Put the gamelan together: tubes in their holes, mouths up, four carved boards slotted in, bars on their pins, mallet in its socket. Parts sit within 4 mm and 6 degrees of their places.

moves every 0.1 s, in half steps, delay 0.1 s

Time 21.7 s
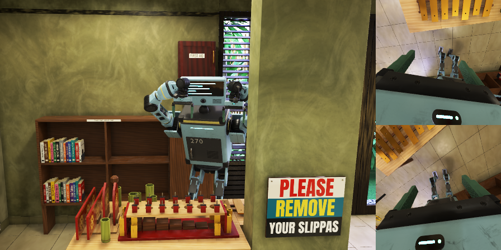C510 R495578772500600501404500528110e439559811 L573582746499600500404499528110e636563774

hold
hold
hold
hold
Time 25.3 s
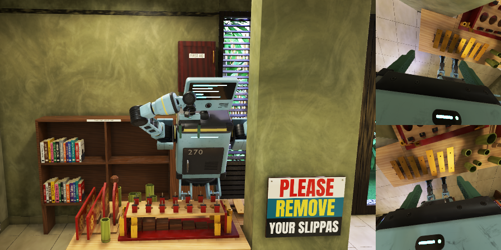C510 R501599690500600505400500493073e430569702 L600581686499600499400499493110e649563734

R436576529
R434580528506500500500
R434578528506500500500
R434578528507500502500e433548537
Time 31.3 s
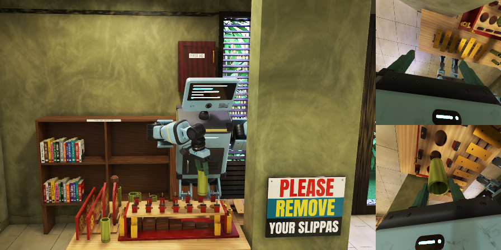C510 R522634640518598513444499583048e458590687 L600581686499600499400499493110e649564734

R496564500
R498534501
R501510502500500500500
hold
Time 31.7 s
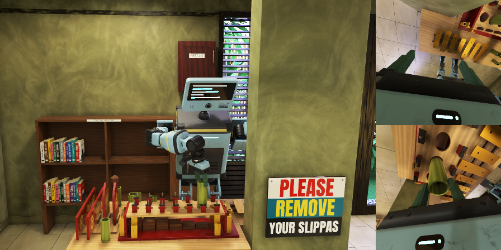C510 R522643640518598512444500583048e457594687 L600581687499600499400499493110e649564734

hold
R497504499
R497510499
R499518498
R500520500
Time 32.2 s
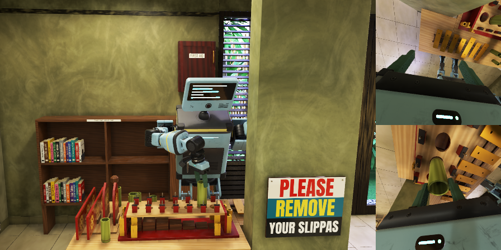C510 R522645640518598512444500583048e456595686 L600581687499600499400499493110e649564734

R500518500
R500512500
R500506500
R500502500
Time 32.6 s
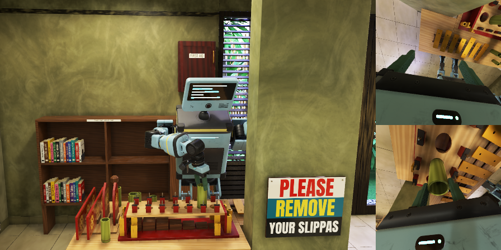C510 R522648640518598513444500583048e456597686 L600581687499600499400499493110e649564734

hold
hold
R500522500
R500546500
R500570500
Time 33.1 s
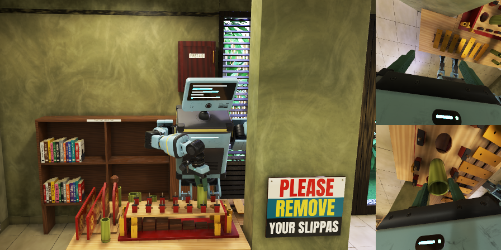C510 R522653640518598513444500583048e456599686 L600581687499600499400499493110e649564734

R500578500e502532499
R500574500
R500554500500500500510
R501532502500500500507
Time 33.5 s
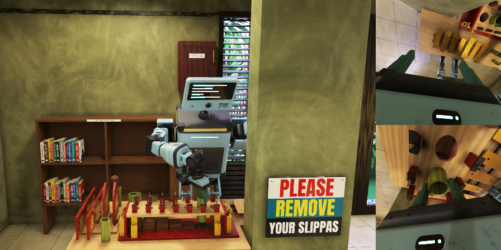C510 R522668640518598513444499583054e457606686 L600581687499600499400499493110e649563734

hold
R500500500
R500494500
R499468498
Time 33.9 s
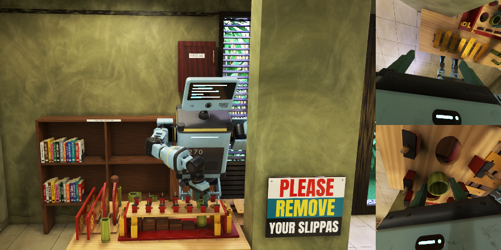C510 R522669640518598513444500583055e457607686 L600581687499600499400499493110e649563734

R494440502
R472428515
R443436530499502503500
R417458540498502505500
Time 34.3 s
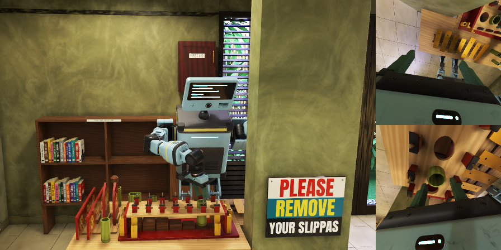C510 R518657642518598512444500583055e448599687 L600581687499600499400499493110e649563734

R405482547498500505504
R400498551498500505500
R400502553498500505500e401490544
R399502554498500505500e406488551
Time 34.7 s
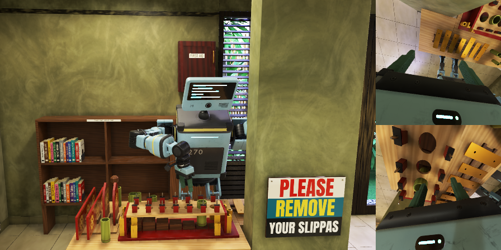C510 R495653654514599509445500583059e426597696 L600581686499600499400499493110e649563734

R399500554498500505500
R400500553498500505500
R399502554498500505500
R398502552498498505500
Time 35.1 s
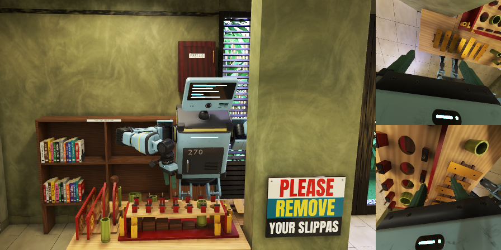C510 R476653665511599507445500584059e407596710 L600581687499600499400499493110e649563734

R400500551498498507500
R400500551497500508500
R400500553
R400502553498500505500
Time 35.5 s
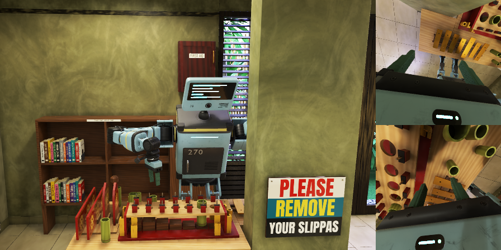C510 R451653677506600504445501583059e392599728 L600581687499600499400499493110e649563734

R400502553498500507500
R400508553498500507500
R405518549498500505500
R425548539498500505500
